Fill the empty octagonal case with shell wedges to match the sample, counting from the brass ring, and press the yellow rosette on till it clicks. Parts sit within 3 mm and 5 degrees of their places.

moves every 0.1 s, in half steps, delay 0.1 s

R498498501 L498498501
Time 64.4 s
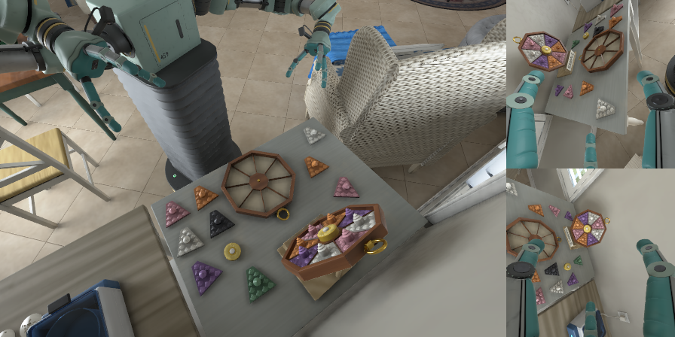C558 R437573341579547460477462410142t500418647i571541647m429541647e324560348 L546631430473553419412520542142t500582647i571459647m429459647e525614535

B504501495
B513502483
B525503468
B537505454
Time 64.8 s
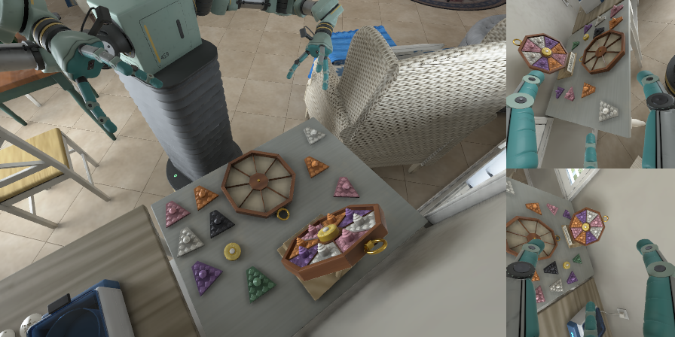C558 R435573339577547457474462411142t500418647i571541647m429541647e324560349 L547630424471553420413521545142t500582647i571459647m429459647e528614532

B545506444
B549506438
L500498500 B549505438
R491496504 B545505443
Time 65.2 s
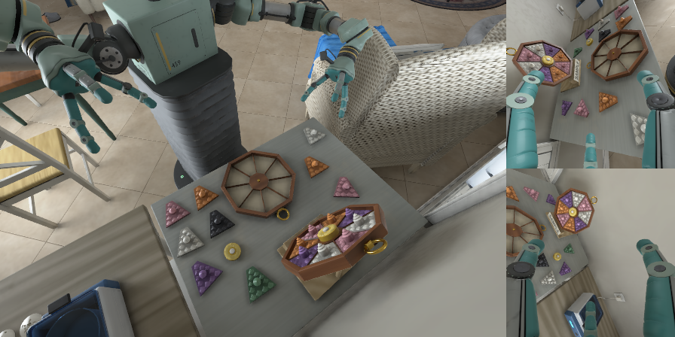C558 R432574323569548445460462417142t500418647i571541647m429541647e322560352 L556632388458553427422520559142t500582647i571459647m429459647e552614501

B538504453
B527503466
B514502481
hold
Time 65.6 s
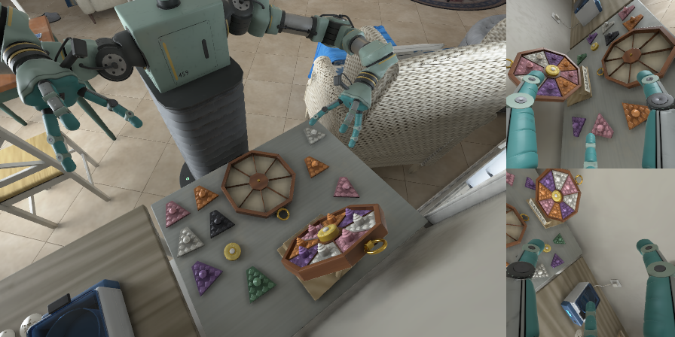C558 R426574313561548437450462422142t500418647i571541647m429541647e320560356 L557631362449553433430520569142t500582647i571459647m429459647e570614471

hold
hold
hold
hold
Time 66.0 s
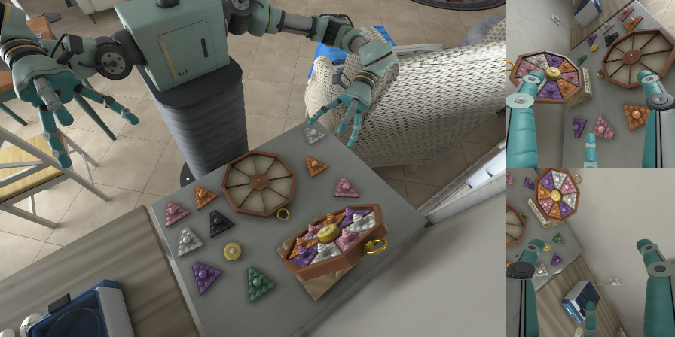C558 R424573315561547436449462423142t500418647i571541647m429541647e320560357 L556630363449553432430520569142t500582647i571459647m429459647e571614469

hold
hold
hold
hold
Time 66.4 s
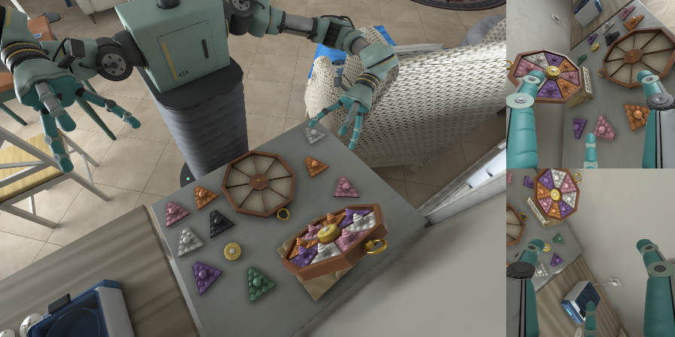C558 R425574313561547437449462423142t500418647i571541647m429541647e320560357 L557631362449553433430520569142t500582647i571459647m429459647e571614469

hold
hold
hold
hold
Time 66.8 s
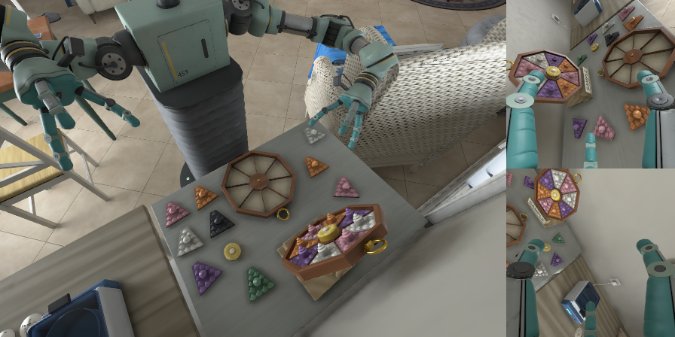C558 R425573313561547437449462423142t500418647i571541647m429541647e320560357 L556631362449553433430520569142t500582647i571459647m429459647e571614469

R492498502502502499500t500505500i496498500m504498500 L499502503501498497500t500495500i495503500m505503500
R485498501506506499500t500512500i490494500m510494500 L499510503501496497500t500488500i489506500m511506500
R472498498513514498500i490494500m510494500 L500522504503492492500t500488500i490506500m510506500
R458500496519522498500t500509499i491495499m509495499 L502536504504486489500t500490500i491505500m509505500
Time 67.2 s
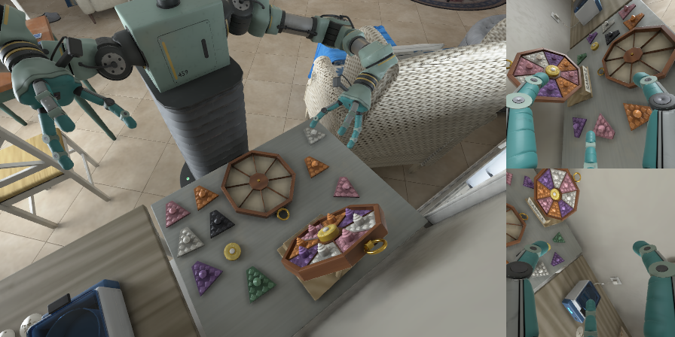C558 R424574313560548437448464423131t500426647i564537647m436537647e320560357 L557632362450554432430520568131t500574647i563463647m437463647e571614469

R440500495525530497500t500506500i491495500m509495500 L502546504501482484500t500494500i490506500m510506500
R424500499532538493500t500506500i490495500m510495500 L500554504499478480500t500495500i490506500m510506500
R411500505537544493500t500506500i490494500m510494500 L498554505495478476500t500495500i490506500m509506500
R404502513540546492500t500507500i490494500m510494500 L496548506489476472500t500494500i490506500m510505500
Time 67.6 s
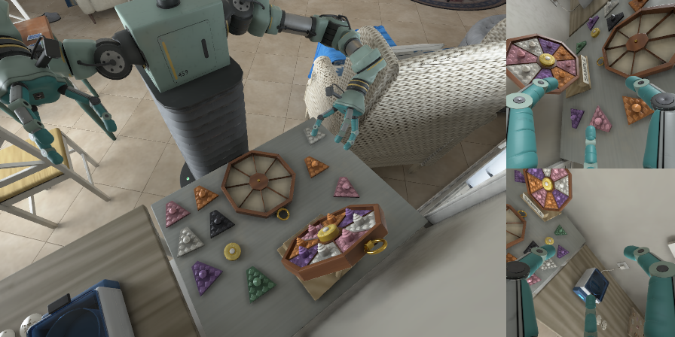C558 R415574312551556435435476428108t500435647i553531647m447531647e318561359 L557640362462558428425526561107t500565647i552470647m448470647e570615473

R399504522540546490500t500507500i490494500m510494500 L493536508482480471500t500493500i490506500m510506500
R400506528539546488500t500508500i490494500m510494500 L490522507477484471500t500492500i490506500m510505500
R400508532534544488500t500508500i490494500m510494500e476544516 L487506504473488471500t500491500i490506500m510506500
R404510535530540488500t500509500i490494500m510494500 L484494503470492470500t500491500i490506500m510506500
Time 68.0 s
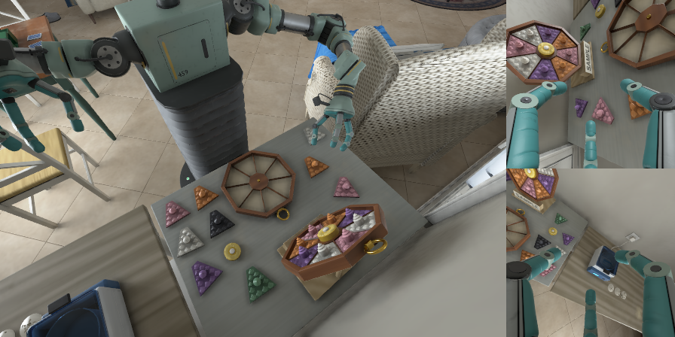C558 R399575315539567437418494443084t500444647i541524647m459524647e314566363 L557646363479556420425543550084t500556647i541477647m459476647e569617479

R409514537525538488500t500509500i489494500m511494500 L480484505468496471500t500491500i489506500m511506500
R413516537523534487500t500510500i490495500m510494500e474546533 L478476504466502470500t500490500i494503500m510506500
R417522535519532484500t500512500i495497500m505497500e465540561 L478466504463506469500t500488500i495503500m505503500
R416528533514532482500t500512500i497498500m503498500 L478462504462508467500t500488500i496502500m503502500
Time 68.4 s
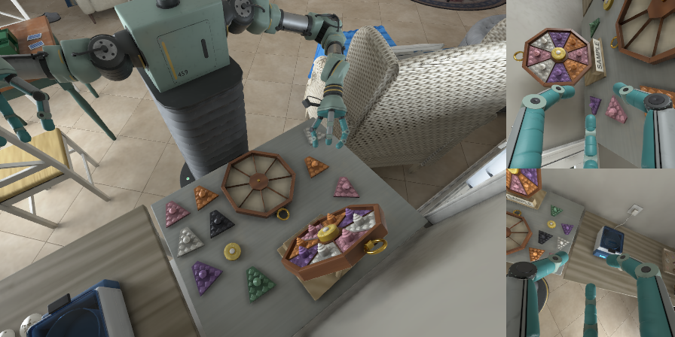C558 R384578320532573440408508461059t500456647i529517647m471517647e311575365 L555644362489544411432562539060t500544647i530482647m471483647e567619485

R419536530512532479500t500505500m502499500 L478456506463512464500t500497499i496502499m504502499
R424544526511530477500t500506499i489494497m511494497 L477454507464514462500t500490497i485509495m515508495
R432554519509528472500t500503500i499499500m501500500 L478454506464516457500t500497499i498501499m502501499
R440562513509528469500t500507498i493496497m507496497 L480456505465518455500t500488498i489506496m510506496
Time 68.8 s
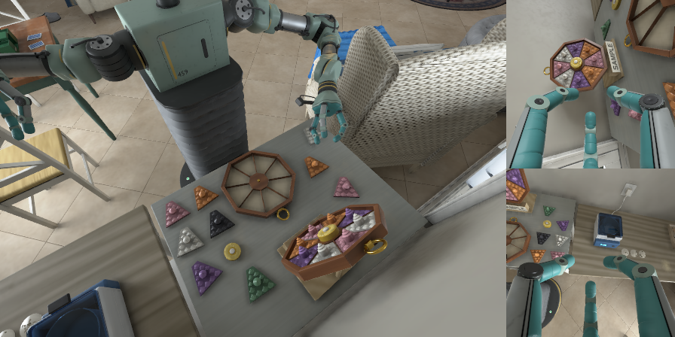C558 R372584324530574440405521478044t500465646i524514646m477514646e304582380 L551636363490528404449581529039t500534645i522488645m479488645e565621489

R452572505510528464500t500503500i504502501m495503501 L485460505466520452500t500499501i507496502m493496502
R464582499511526459500m496502501 L487462506467522449500
R481592489514524456500t500499501 L490468507470522446500
R499600479519522451500e507590537 L493472508472522442500m496498501
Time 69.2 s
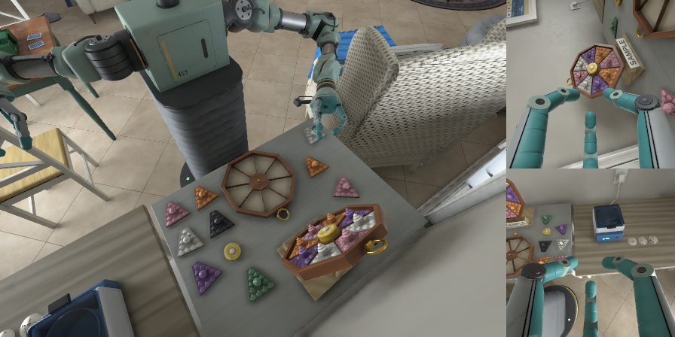C558 R364595325536571439409540493044t500469646i525515646m474515646e300594395 L548630363485513402475595517042t500530646i525486646m476486646e565620491

R523610469525520450500e510584511 L496480506476524441500
R545618461533518449500e513572485 L499486507479524437500
R575626453542516453500e510552455 L504492509481524436500
R602630449548512457500e512530423 L507500510483524433500
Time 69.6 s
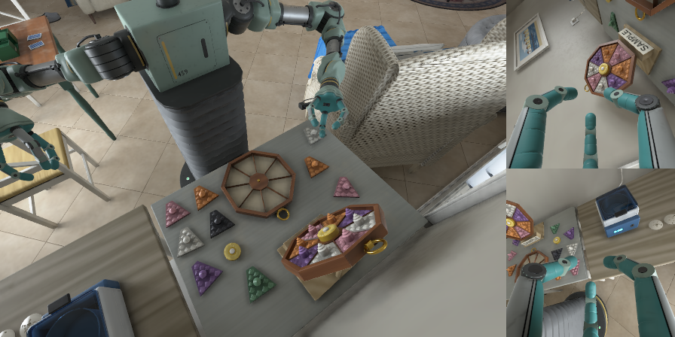C558 R369613320548568444423564510046t500469646i526515646m473516647e301608399 L548627364475507403510599504046t500531646i527484646m473485646e568611490

R629630449552510466500e519504382 L510506511487524431500
R649628451558508477500e528474345 L514512511489524430500
R663624455559508494500e550438303 L517516512493526430500
R666618458557510508500 L517520512495526429500
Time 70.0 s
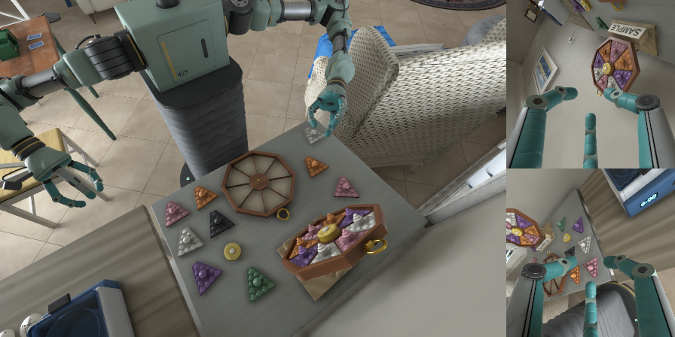C558 R389634311559571462437570534046t500469646i526515646m473516647e304611384 L549628365466510407546589493046t500531646i527484646m473485646e569604489

R655604461545514525500 L519524513498526430500
R635588462535516536500 L521528516500528431500
R604564463519518540500 L523530520501528433500
R578542463507518539500 L522530523504530434500
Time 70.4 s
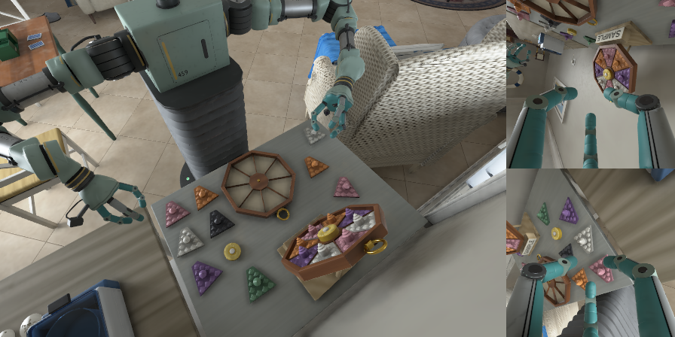C558 R413651305547586479433550555046t500469646i526515646m473516647e318595350 L552632367459524412574565483046t500531646i527484646m473485646e570599487

R550524470499516529500 L519532526506530435500
R529510477495512522500 L517530527510530438500
R513504485495508513500 L515532531513530438500
L513532532516532441500
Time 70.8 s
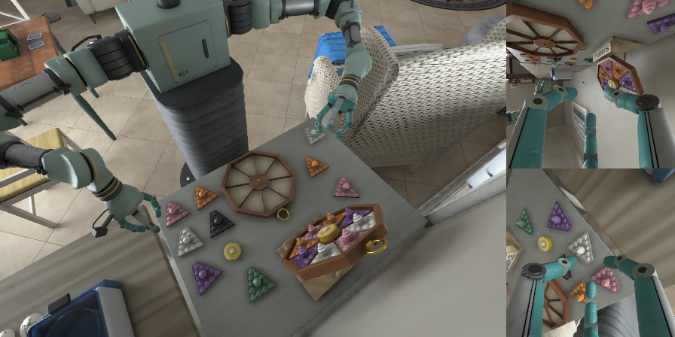C558 R421656300530592476430538561046t500469646i526515646m473516647e335586332 L555638371457542420588537472046t500531646i527484646m473485646e571595486

L510532535519532442500
L509532538521532446500
R499496503 L505530542521532448500
R499496503 L502530546524530449500
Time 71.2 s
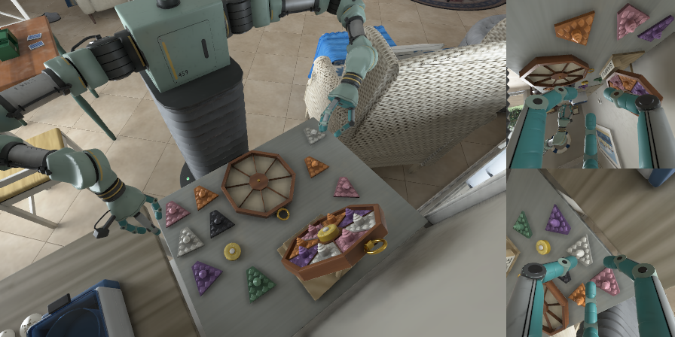C558 R421656299528593475430538561046t500469646i526515646m473516647e338585330 L557645377460562433590513458046t500531646i527484646m473485646e571590485

L499526549525530450500
L497524550526530452500
L496522553526530452500
L494520556526528452500
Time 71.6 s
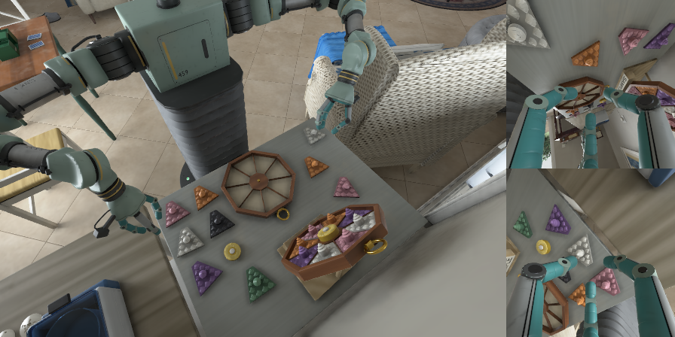C558 R421656299528593475430538561046t500469646i526515646m473516647e338585330 L557650385469580448583496444046t500531646i527484646m473485646e571586484

L493516559526526452500e499490498
L493512559525524455500e499492498
L493508559523522456500e499496498
L493504559520522455500e498492501
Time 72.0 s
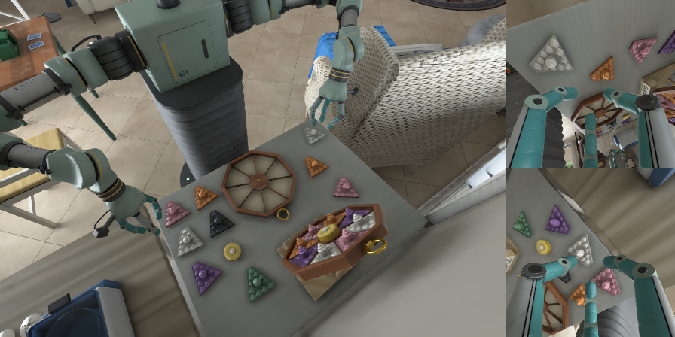C558 R421656299528593475430538561046t500469646i526515646m473516647e338585330 L556653395485592464571485431046t500531646i527484646m473485646e570584484

L494502556519520456500e499496503
L494504552516518459500
L494516543512514465500
L495530536509510472500e503516496
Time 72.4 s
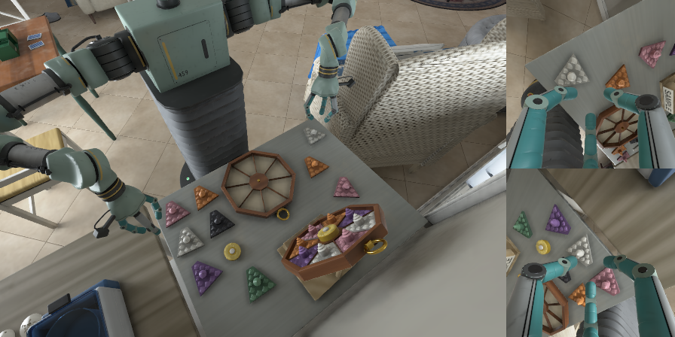C558 R421656299528593475430538561046t500469646i526515646m473516647e338585330 L556654403504597474559477422046t500531646i527484646m473485646e570583486

Re505492497 L497550526505508478500e505528493
L498564519
L499570512500504491500
L498570505500502496500
